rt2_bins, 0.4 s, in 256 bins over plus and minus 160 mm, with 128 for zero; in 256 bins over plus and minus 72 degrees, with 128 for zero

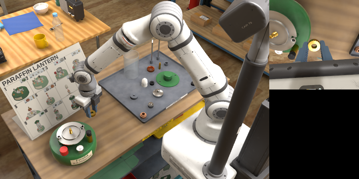R 431 355 156, -1 -1 -100, 28 -96 1, 28. Base. Camera -320 721 1074, 56 -45 -69, -63 -78 0

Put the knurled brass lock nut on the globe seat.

0 125 197 136 129 129 153 255 128 128 128
